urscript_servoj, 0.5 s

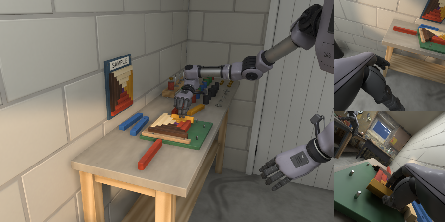R joints 22 44 53 106 -88 -96, 475 -454 891, 19 44 -88, 36 80 48, 17, tips 15 31 124, 22 63 125, 5 63 125, -12 43 55, -28 40 50. L joints -34 11 135 -145 69 -153, 236 68 930, -19 -63 -75, -96 -5 28, 96, tips 15 12 123, 26 -105 124, 5 -106 125, -16 -106 122, -40 -102 103. Torso joints 760. Base. Camera 647 770 1387, -7 -93 -36, -100 7 2
servoj([0.3886, 0.7658, 0.9175, 1.8472, -1.5435, -1.6714]) # right
rq_move(210) # right
set_thumb([0.015, 0.031, 0.124]) # right
set_index([0.022, 0.063, 0.125]) # right
set_middle([0.005, 0.063, 0.125]) # right
set_ring([-0.012, 0.043, 0.055]) # right
set_little([-0.028, 0.040, 0.050]) # right
servoj([-0.5979, 0.2006, 2.3528, -2.5236, 1.2129, -2.6688]) # left
rq_move(0) # left
set_thumb([0.015, 0.012, 0.123]) # left
set_index([0.026, -0.105, 0.124]) # left
set_middle([0.005, -0.106, 0.125]) # left
set_ring([-0.016, -0.106, 0.122]) # left
set_little([-0.040, -0.102, 0.103]) # left
set_torso([0.760])
set_base([0.000, 0.000, 0.0000])

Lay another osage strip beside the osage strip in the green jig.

servoj([0.4381, 0.7442, 0.8419, 1.8178, -1.5685, -1.7017]) # right
rq_move(206) # right
set_thumb([0.015, 0.029, 0.124]) # right
set_index([0.022, 0.064, 0.125]) # right
set_middle([0.005, 0.064, 0.125]) # right
set_little([-0.027, 0.039, 0.051]) # right
servoj([-0.5982, 0.1998, 2.3524, -2.5233, 1.2130, -2.6698]) # left
